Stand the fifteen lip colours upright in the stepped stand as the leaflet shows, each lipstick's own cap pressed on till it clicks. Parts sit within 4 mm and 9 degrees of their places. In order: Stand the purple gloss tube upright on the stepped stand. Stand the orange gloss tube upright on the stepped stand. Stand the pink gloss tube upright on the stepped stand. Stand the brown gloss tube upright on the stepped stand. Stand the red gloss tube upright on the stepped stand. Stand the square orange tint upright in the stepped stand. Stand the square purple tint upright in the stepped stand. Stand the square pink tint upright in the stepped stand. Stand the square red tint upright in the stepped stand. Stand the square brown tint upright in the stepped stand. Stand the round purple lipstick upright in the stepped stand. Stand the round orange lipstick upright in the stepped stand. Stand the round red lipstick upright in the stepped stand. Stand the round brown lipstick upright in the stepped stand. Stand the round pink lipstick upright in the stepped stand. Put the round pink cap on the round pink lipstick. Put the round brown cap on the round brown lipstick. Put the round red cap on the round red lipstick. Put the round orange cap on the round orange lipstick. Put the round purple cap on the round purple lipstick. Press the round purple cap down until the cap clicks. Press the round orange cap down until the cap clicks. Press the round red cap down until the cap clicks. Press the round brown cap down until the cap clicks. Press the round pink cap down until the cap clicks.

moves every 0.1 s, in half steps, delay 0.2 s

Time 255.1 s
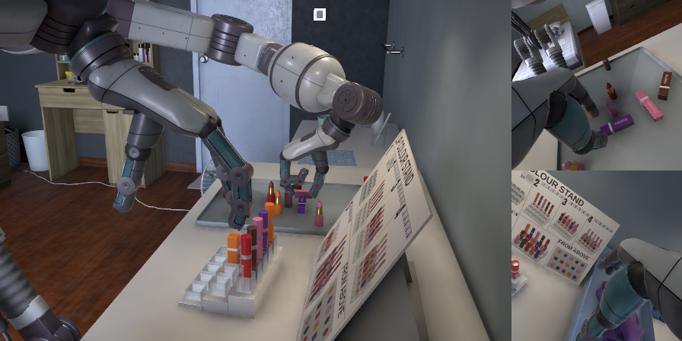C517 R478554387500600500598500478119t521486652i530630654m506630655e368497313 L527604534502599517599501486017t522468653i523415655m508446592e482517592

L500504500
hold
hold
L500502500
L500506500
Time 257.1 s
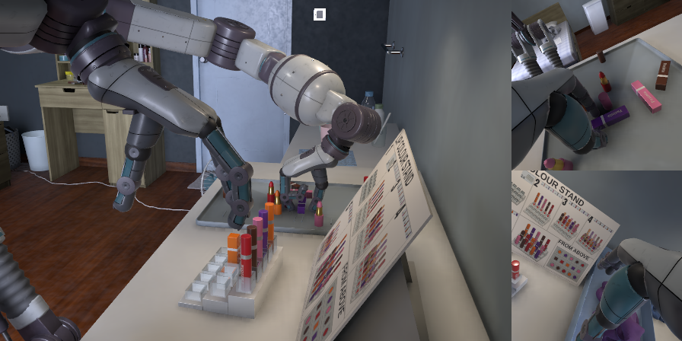C517 R478554387500600500598500478119t521486652i530630654m506630655e368497313 L527611534502598518599501485017t522468653i523415655m508446592e483520590

Lt500499500i500502500
Lt499495500i500506500
hold
Lt500495500i501506500
Lt500495500i501506500
Lt500495500i501506500
Lt500495500i500506500
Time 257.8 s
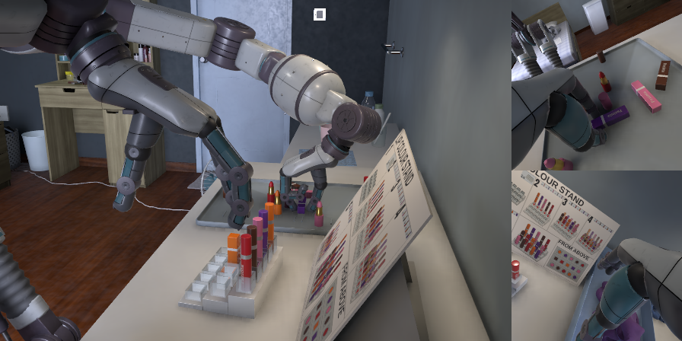C517 R478554387500600500598500478119t521486652i530630654m506630655e368497313 L527611534502598518599501485008t521463654i524423655m508446592e483520590

Lt500498499i500502499
Lt501493498i501507498m500500499
Lt501488496i502512496m501500496
Lt501485495i502515495
L500488500i502514495m500500496
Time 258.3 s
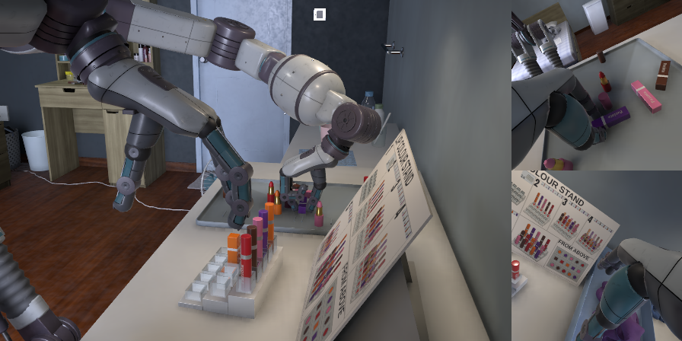C517 R478554387500600500598500478119t521486652i530630654m506630655e368497313 L527612534502598518599501485004t521460653i524426655m508446591e483520590

L500470500t502486496m500500496
L499444496i502514495m500500496
L496422493498498501500m500500496e504446513
L490402480492492494500e500430527
L483388463486484488500m500500496e487436541
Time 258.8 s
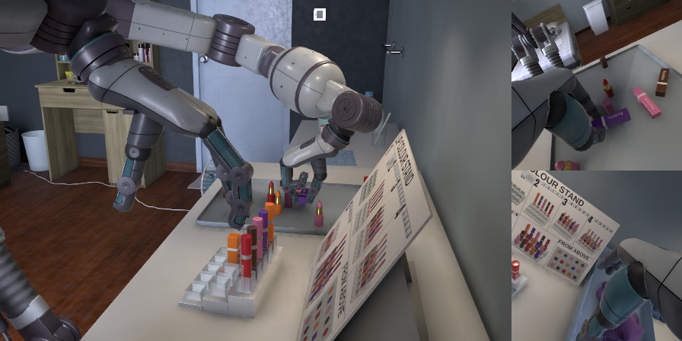C517 R478554387500600500598500478119t521486652i530630654m506630655e368496313 L527601533502599517599500485003t520460653i524427655m509446585e483514593

L472392448478478483500e476456551
L468394436473474479500m500500496e472462552
L461408424470470478500
L455420413468470476500m500499498
L452438402465468475500
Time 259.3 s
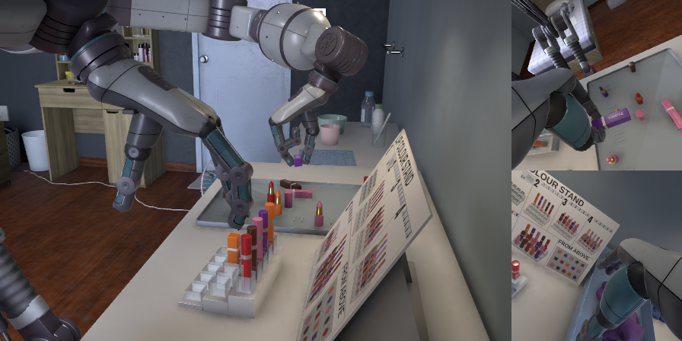C517 R478554388500600500598500478119t521486652i530630654m506630655e368497313 L521574519518598501598482506003t520460653i524427655m509445580e477502605

L449456392465468475500
L445472387465470475500
L445482385465470475500
L444492383463470475500
L444502381463470475500e507524488
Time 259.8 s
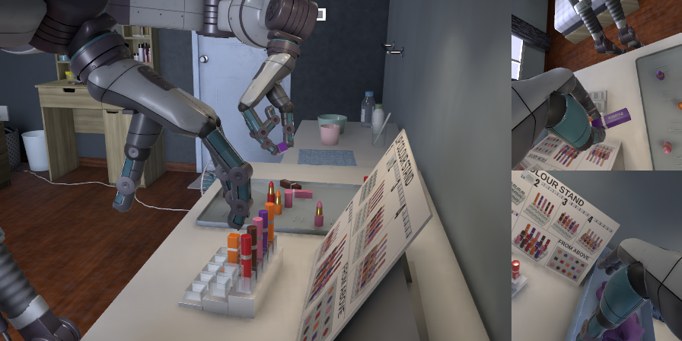C517 R478554387500600500598500478119t521486652i530630654m506630655e368497313 L509563490543589484585466540003t520460653i524427655m509444579e474503609

L446510389465472475500
L450516396468474476500
L456520407470474478500
L458524414470476478500
L460530422470476476500
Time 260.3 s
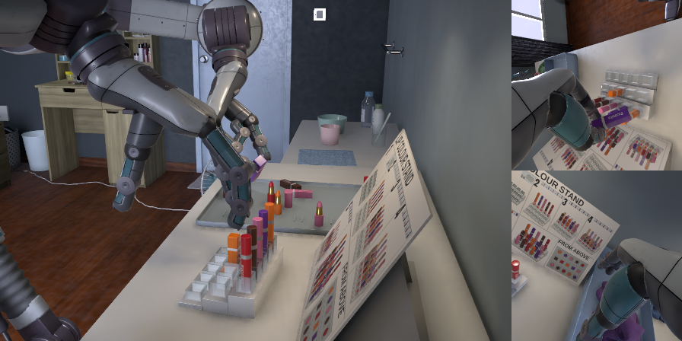C517 R478554387500600500598500478119t521486652i530630654m506630655e368497313 L498565462566572478563464569003t520460653i524427655m509444579e478512601

L464536427470476476500
L467544431470474476500
L468552436470474476500t504485496
L472564450475478478500
L479574465483484484500e453604468
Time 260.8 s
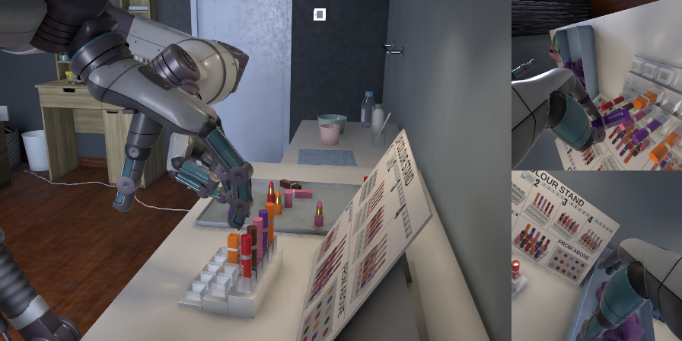C517 R478554387500600500598500478119t521486652i530630654m506630655e368497313 L490574444583551480538473588003t521460653i524427655m509444579e476542587

L488568481491492490500
L494552493
L498532501
L500514500
hold
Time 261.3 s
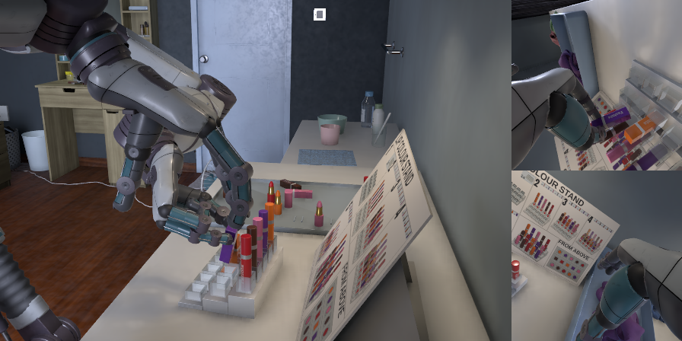C517 R478554388500600500598500478119t521486652i530630654m506630655e368496313 L488588439588543483529477593003t521459653i524427655m509444579e468558583

hold
hold
L500504500
L500508500500502500500
L500512500
L501510498501502498500
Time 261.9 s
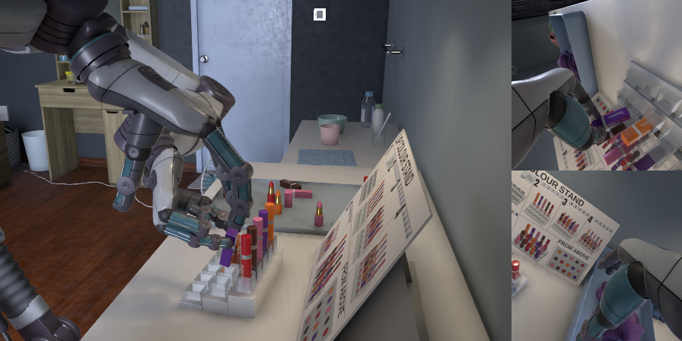C517 R478554387500600500598500478119t521486652i530630654m506630655e368496313 L487589439588543482530478593003t521460653i524427655m509444579e468558583

L504506493
L505502490500502500500
L505502490
L504504493498500501500
L501504498495500497500
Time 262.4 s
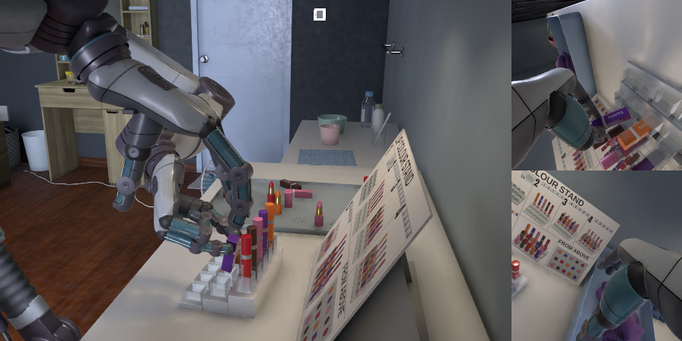C517 R478554387500600500598500478119t521486652i530630654m506630655e368496313 L488591438588543481531477592003t521460653i524427655m509444579e468558582

L497506505490500495500
L495506510485500492500
L493506512483500491500
L493506511483500491500
L493506511484500490500
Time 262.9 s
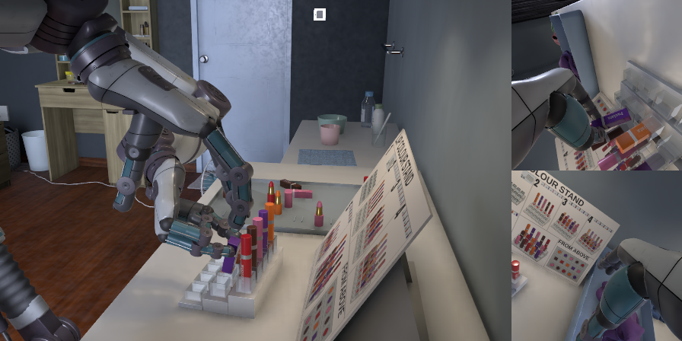C517 R478554387500600500598500478119t521486652i530630654m506630655e368496313 L488591438590538478530483594003t520460653i524427655m509444579e462563586

L495508510484500490500
L495508512485500492500
L495506512485500492500e463520524
L495508510487500491500
L494510508487500491500
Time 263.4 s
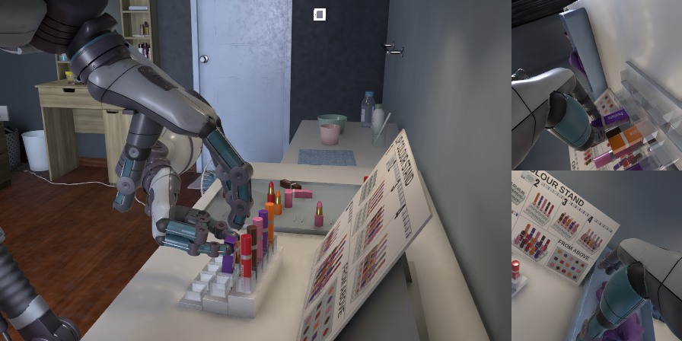C517 R478554387500600500598500478119t521486652i530630654m506630655e368496313 L487592441592528474529494596003t521460653i524427655m509444579e452569593

L495508510488500493500
L495508510489502493500
L495510506492502494500
L499512502
L499512502497500497500
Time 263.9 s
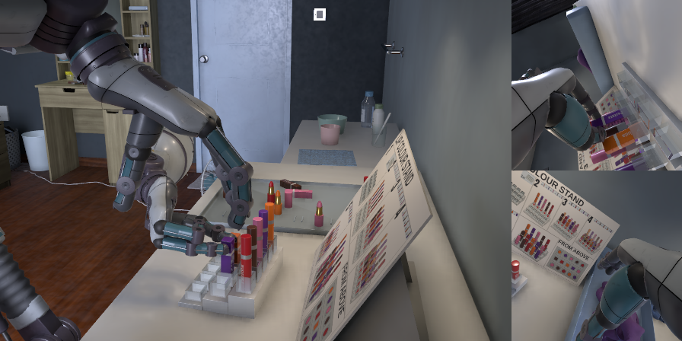C517 R478554387500600500598500478119t521486652i530630654m506630655e368497313 L485594443594520471529502596003t521460653i524427655m509444579e442574597

L501508502
hold
hold
hold
Lt502493498i501507498
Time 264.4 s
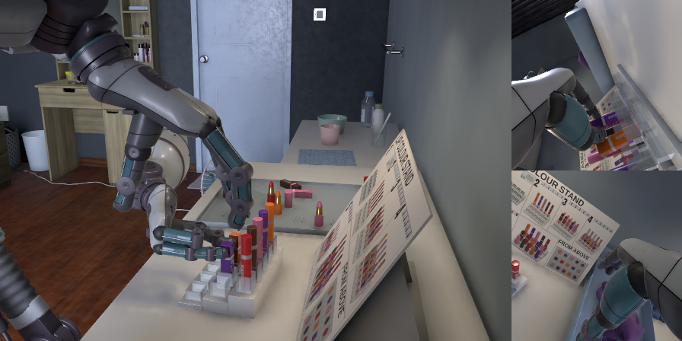C517 R478554387500600500598500478119t521486652i530630654m506630655e368497313 L485596443594517470530503595003t521460653i524427655m509444579e440576597

Lt499500500i500501500
Lt500501500i500499500
hold
L500500500t500501500i500500499
Lt500502500i500499500
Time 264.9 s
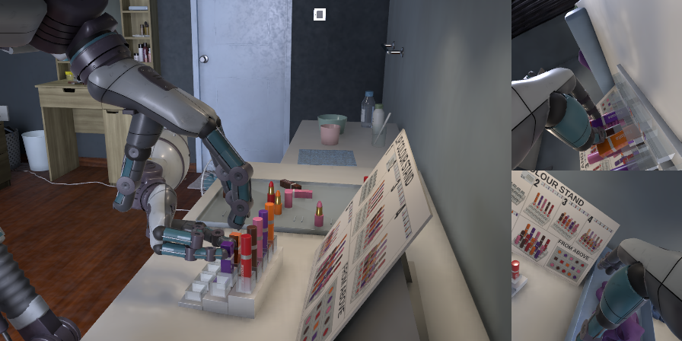C517 R478554387500600500598500478119t521486652i530630654m506630655e368497313 L485596443594517470530503595006t521461653i524425655m509444579e440576597

Lt500506500i499495500m500500501
Lt501510500i499490500m500500502
Lt501512500m500501509
Lt501512501i500495500m500501506
Lt501512501i500499500m500501509
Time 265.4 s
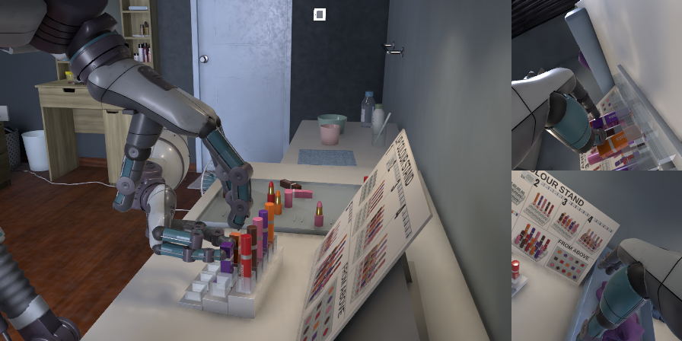C517 R478554387500600500598500478119t521486652i530630654m506630655e368497313 L485596443594517470530503595012t521463652i523416655m509445582e440576597

Lt500512502i500501500m500500507
hold
Lt500510502
Lt500509501
Lt500508501
